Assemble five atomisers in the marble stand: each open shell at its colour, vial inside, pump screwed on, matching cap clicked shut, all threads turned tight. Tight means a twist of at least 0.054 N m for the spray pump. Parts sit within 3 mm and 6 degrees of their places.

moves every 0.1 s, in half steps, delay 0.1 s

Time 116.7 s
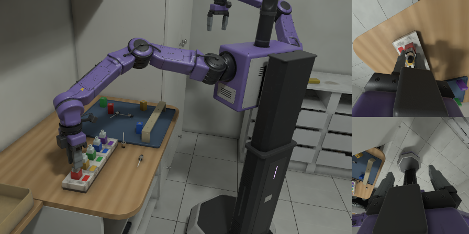C528 R560580657500600500584500554094e640550651 L423661450500600500417500555026e469579515

L502498499500352500500
L502498499500352500500
L500500500500352500500
L500500500500350500500e499506504
L500500500500350500500
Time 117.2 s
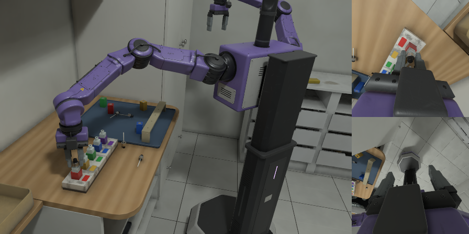C528 R560580657500600500584500554094e640550651 L423660450500600500409500458026e469579515

L500500500500350500500
L500500500500350500500
L500500500500350500500
L500500500500352500500e501500502
L500500500498358501500
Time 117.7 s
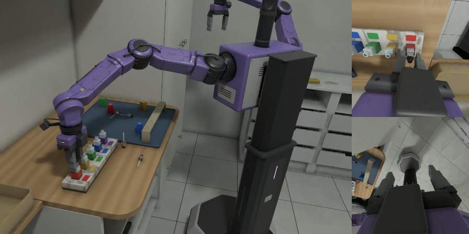C528 R560580657500600500584500554094e640550651 L423660449500600501489501401026e469580515

L500500500500396500500
hold
L500498500500478500500
L500498500500494500484
hold
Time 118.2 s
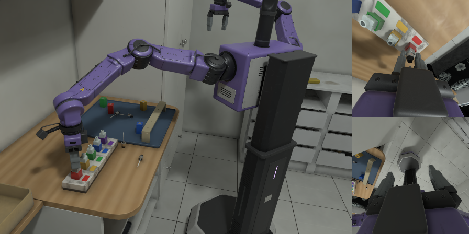C528 R560580657500600500584500554094e640550651 L423660449500600500534500406025e469580515

hold
hold
L500500500500508500500
L502500499500546500500
L502500499500590500500e499504502
L502500499500626500500
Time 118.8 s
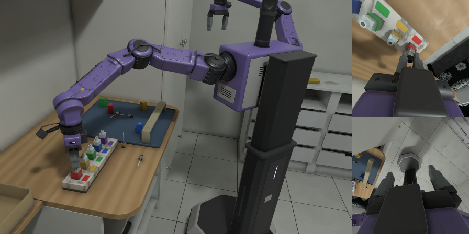C528 R560580657500600500584500554094e640550651 L423660449500600500524500403018e469580515

L500500500500642500500
L501500502500648500500
L500500500500650500500e500502500
L500500500500650500500
L502500499500650500500
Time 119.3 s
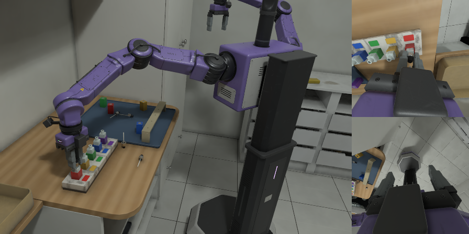C528 R560580657500600500584500554094e640550651 L423661450500600500434500425018e469580515

L502500499500650500500
L502500499500650500500e499498498
L502500499500650500500
L500500500500648500500
L501500502499648498500
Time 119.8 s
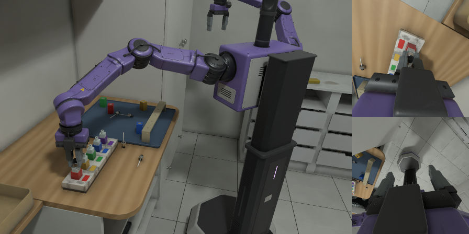C528 R560580657500600500584500554094e640549651 L423661449499600500402499518018e469579515

L501500502499648498500e500502500
L502500499500650500500
L502500499500650500500
L502500499500650500500
L502500499500650500500e500500500
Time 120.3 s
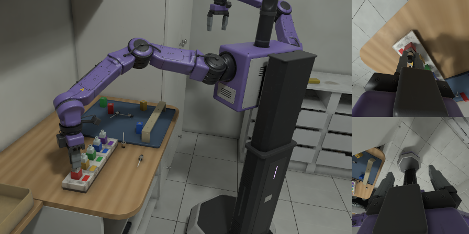C528 R560580657500600500584500554094e640550651 L423661450500600500455500589018e469579514

L500500500500650500500
L500500500500650500500
L500500500500648500500
L500500500500648500500e502498499
L500500500500648500500
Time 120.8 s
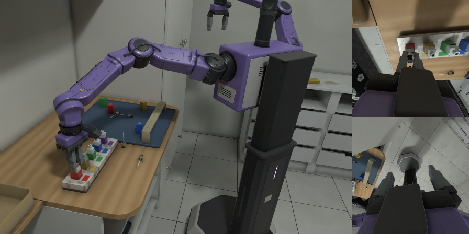C528 R560580657500600500584500554094e640549651 L423661449500600501561500579018e469578513

L500500500498650501500
L501500502498650501500
L502500501500650500500e501498502
L500500500500650500500
L502500499500642500510
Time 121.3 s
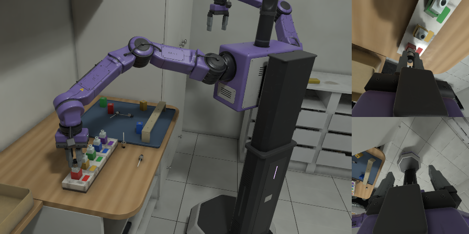C528 R560580657500600500584500554094e640550651 L423661450500600500599500490018e469578514

L502500499500604500508
hold
L500500500500522500500
hold
hold
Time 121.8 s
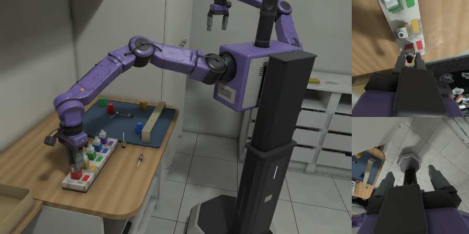C528 R560580657500600500584500554094e640550651 L423661450500600500579500438026e470577513

hold
L500500500500460500500
L500498500500420500500
L500498500500384500500e497506505
L500498500500372500500
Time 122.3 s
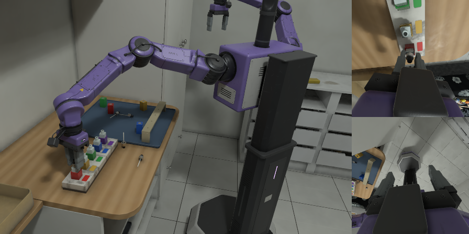C528 R560580657500600500584500554094e640550651 L423661450500600500591500458026e470577513

L500500500500368500500
L501500502500368500500
L501500502500368500500
L500500500500368500500e499506504
L500500500500368500500
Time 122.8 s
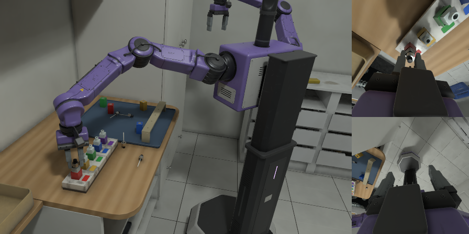C528 R560580657500600500584500554094e640549651 L423661450500600500585500553026e469578514

L500500500500368500500
L500500500500368500500
L502500499500374500500
L502498499500408500500e499504502
L502498499500448500500
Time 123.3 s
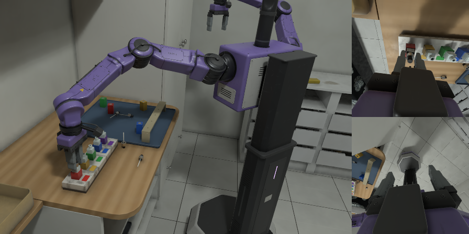C528 R560580657500600500584500554094e640550651 L423661450500600500521500598026e469578514

L500498500500480500500
L500500500500494500484
hold
hold
hold
L500500500500508500500
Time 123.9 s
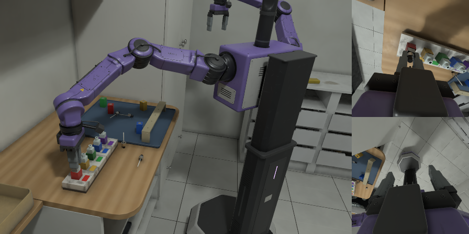C528 R560580657500600500584500554094e640550651 L423661450500600500506500600019e469579514

L500500500500542500500
L500500500500580500500
L500500500500612500500
L500500500500626500500e500500500
L500500500500630500500
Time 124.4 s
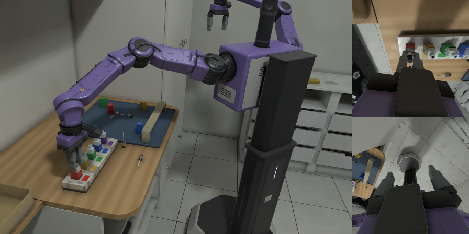C528 R560580657500600500584500554094e640550651 L423661450500600500546500589019e469578514

L500502500500632500500
L500502500500632500500
L501500502500632500500e499498498
L501500502500632500500
L501500502500632500500
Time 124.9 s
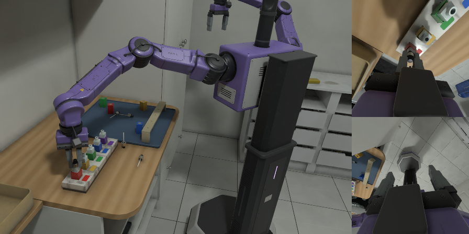C528 R560580657500600500584500554094e640550651 L423661449500600500598500520019e469578513

L502500501500634500500
L502500499500626500500e501498498
L502500499500594500500
hold
hold
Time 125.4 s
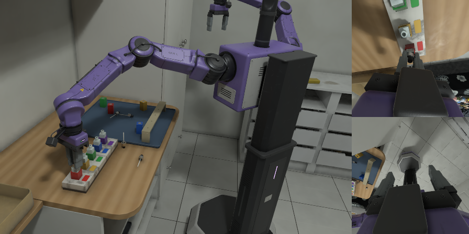C528 R560580657500600500584500554094e640550651 L423661450500600500582500442019e469577513

hold
hold
hold
L500500500500478500500
L500500500500458500512
L500500500500456500500
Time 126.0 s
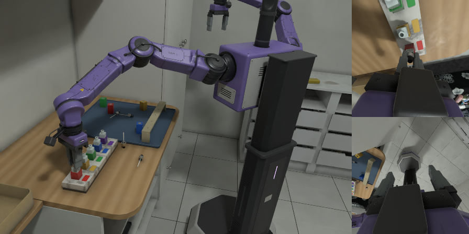C528 R560580657500600500584500554094e640550651 L423661450500600500584500445020e469577513

hold
hold
hold
hold
L502472499
L503444503500496500503
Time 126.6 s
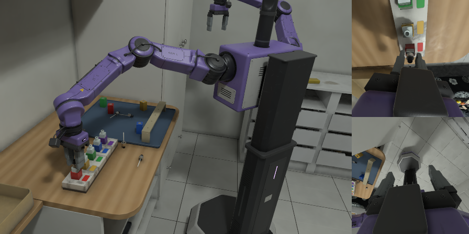C528 R560580657500600500584500554094e640550651 L423661450500600500590500456030e469577513

L505422526498474501500
L512422551496446499500e503454572
L517448576494416500500e504460596
L522478594494396500500e505474609
L523504604494384500500e508486610
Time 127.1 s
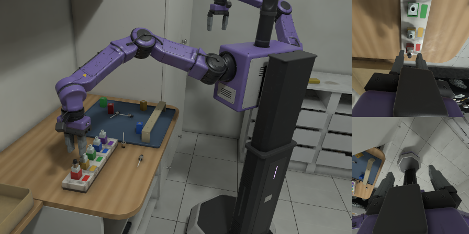C528 R560580657500600500584500554094e640549651 L424649455499600498597500477033e470570522

L524514608493380498500e514490608
L526516607493378496500e516496601
L526516609495378495500e519498592
L526514609494378493500e523498583
L526514609496378493500e525500574
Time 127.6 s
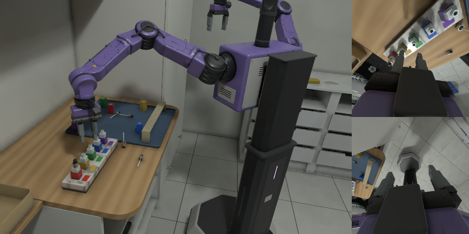C528 R560580657500600500584500554094e640549651 L429651476503600494584500554033e473568544

L526516609495378491500e525500566
L526516607497378490500e526496557
L524516610500380492500e527492551
L524514610500380492500e526488542
L524514610502380491500e530482539
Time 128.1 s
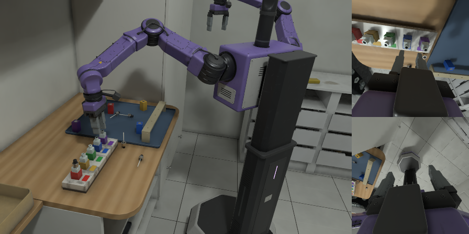C528 R560580657500600500584500554094e640550651 L434654500513599499508500600033e480567559

L524514610504378491500e530478533
L522514610504378493500e531476531
L522512608506378492500e536474532
L522512608507378494500e540472532
L522514610507378496500e545470533
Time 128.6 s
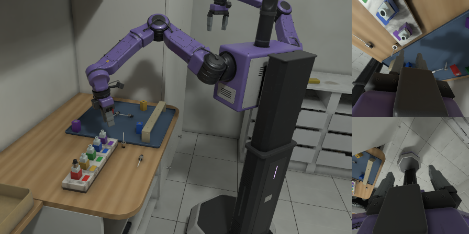C528 R560580657500600500584500554094e640550651 L439657521513598512432500573033e486562566

L522514610507378496500e549468536
L522514608510380497500e557468540
L522512608510380497500e564472542
L521512606508380500500e573474546
L521512606509378502500e584476549
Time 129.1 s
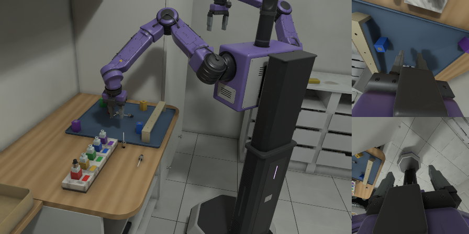C528 R560580657500600500584500554094e640550651 L443660543500597524400500499033e498557574

L521514606507378502500e591480550
L521514606507378504500e595480544
L523514604507380504500e587468523
L523514604506380507500e575456502
L522516600504384507500e556456491
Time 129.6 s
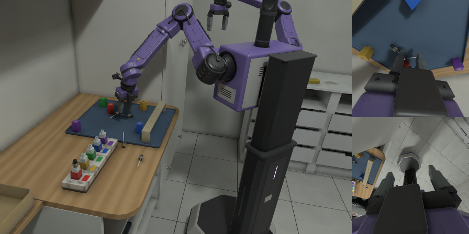C528 R560580657500600500584500554094e640550651 L448663564479596519434500425033e515551581

L516530581502406508500e522474488
L510544557502434506500e495498497
L505540532503462503500
L500526515
hold
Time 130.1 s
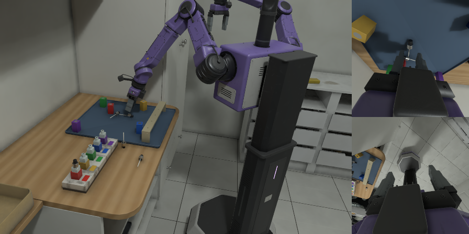C528 R560580657500600500584500554094e640550651 L451669577468595506481500402033e517549580

hold
hold
hold
L500516500
L500534500498498501500
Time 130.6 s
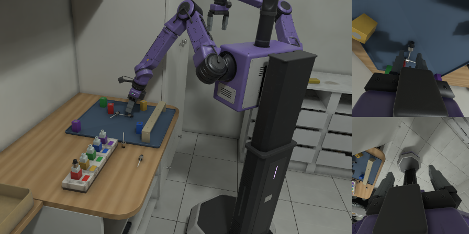C528 R560580657500600500584500554094e640550651 L451670578468595506483501401033e516550580

L502548499
L502550499
L500536500
hold
hold
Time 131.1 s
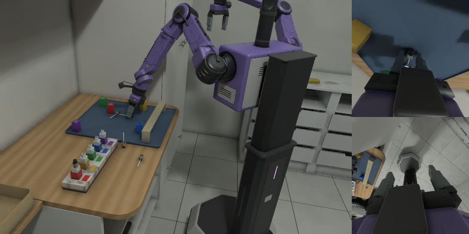C528 R560580657500600500584500554094e640550651 L451678578468595505484500401033e512554582

L502500499502500499479
hold
hold
L500500500500500500500
L500496500
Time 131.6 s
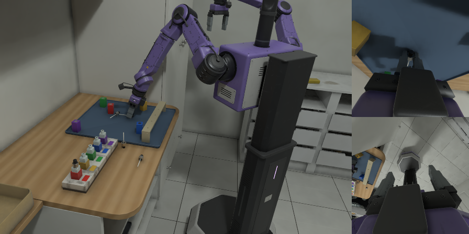C528 R560580657500600500584500554094e640550651 L451678578468595506484500401019e512554582

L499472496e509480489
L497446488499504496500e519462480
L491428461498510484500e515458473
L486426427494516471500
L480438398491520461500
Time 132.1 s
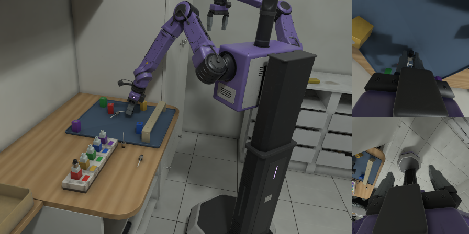C528 R560580657500600500584500554094e640550651 L450670575472596506481501402019e514549578

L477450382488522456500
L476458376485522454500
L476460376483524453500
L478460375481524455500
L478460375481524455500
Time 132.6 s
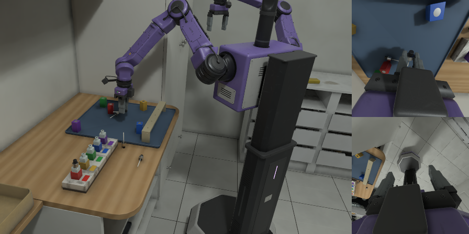C528 R560580657500600500584500554094e640550651 L445660553502600500466500406019e502549571

L478460375479524456500e428534464
L476460376479524456504e430540464
L476460376478524456500
L476460376476524459500
L476458376474524459500
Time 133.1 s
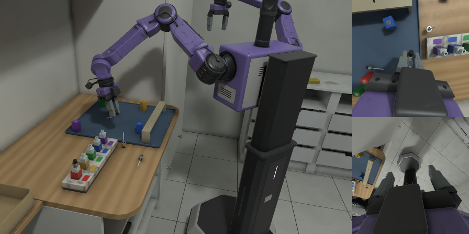C528 R560580657500600500584500554094e640550651 L441653530527595486452500412019e491555565

L474458376472526460500
L474458376472526460500
L474458378471526462500
L474458378469524463500
L474458378468524465500
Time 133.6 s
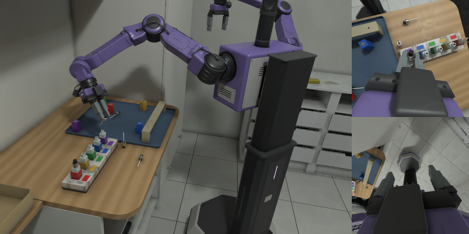C528 R560580657500600500584500554094e640550651 L435644504549578461437501423019e477567554

L474458376468524465500
L474458376466526466500
L472458377466526466500
L473462379464526468500
L475482387465524472500
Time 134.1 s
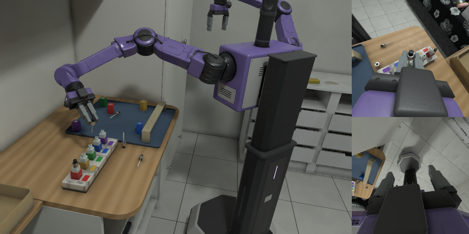C528 R560580657500600500584500554094e640550651 L430637482556556439426500433019e471577548

L478510400468522476500
L485544430477516484500
L491564461
L496558487
hold
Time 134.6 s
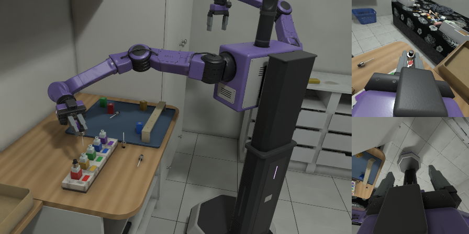C528 R560580657500600500584500554094e640550651 L426640463554533423418500443019e467594539

hold
hold
hold
hold
L499502498
L503506497
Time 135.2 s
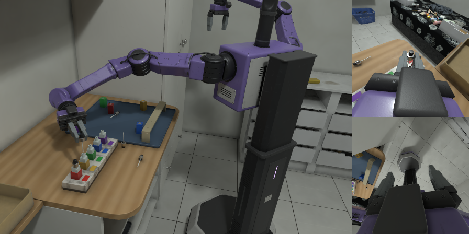C528 R560580657500600500584500554094e640550651 L426643463553534422418500443019e467595539

L503508497
L503512497
L502512499
L502514499
L500514500
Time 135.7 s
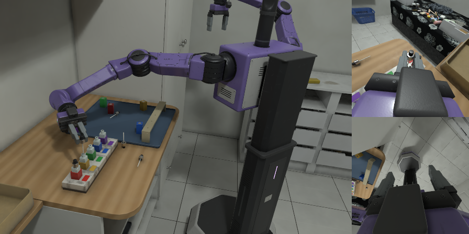C528 R560580657500600500584500554094e640550651 L426645463553534422418500443019e467596539

L500516500
L500516500
L502516499
L502516499
L500516500
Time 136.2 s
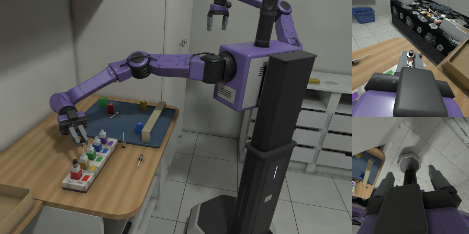C528 R560580657500600500584500554094e640550651 L426648463553534422418500443019e467598538

L500514500
L500514500
L502514499
L502516499
L500516500
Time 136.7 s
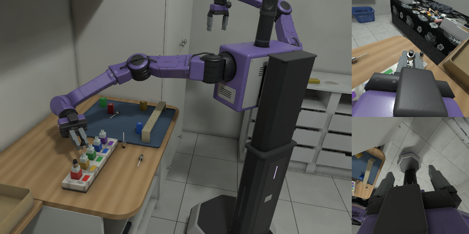C528 R560580657500600500584500554094e640550651 L426651463553534422418500443019e467600537

L500516500
L500514500
L500516500
L500516500
L500516500
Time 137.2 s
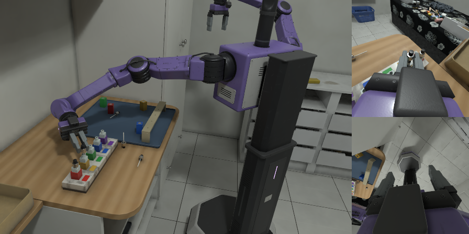C528 R560580657500600500584500554094e640550651 L426655463553534422418500443019e467603536

L500514500
L502514499
L502516499
L500514500
hold
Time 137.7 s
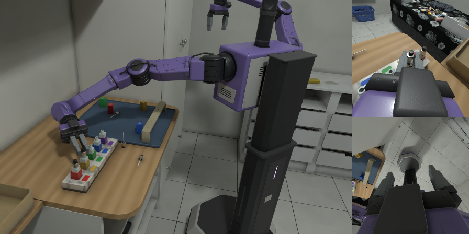C528 R560580657500600500584500554094e640550651 L426657463553533422418500443019e468605534

L500500500
hold
hold
hold
hold
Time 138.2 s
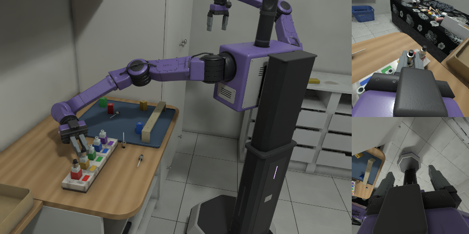C528 R560580657500600500584500554094e640550651 L426658463553534422418500443019e467604535

hold
L500498500500500500513
hold
hold
hold
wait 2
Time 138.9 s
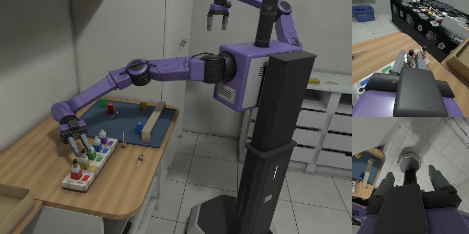C528 R560580657500600500584500554094e640550651 L426657463553534422418500443032e467604535

L500502500502502501500
L500502500508504506500
L500500500518510512500
L500500500526514518500
L500498500533520520500
L500498500537522521500
